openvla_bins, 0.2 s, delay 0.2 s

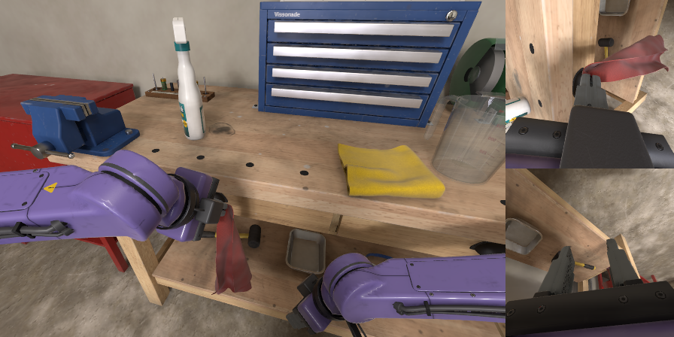R 105 305 501, -23 62 75, -76 37 -54, 45. L -66 72 432, 28 21 94, -29 95 -13, 2. Base. Head 10 35. Camera 1173, 0 -82 -57

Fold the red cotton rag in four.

128 118 121 128 128 128 123 128 118 120 128 128 128 0 128 128 128 128 128
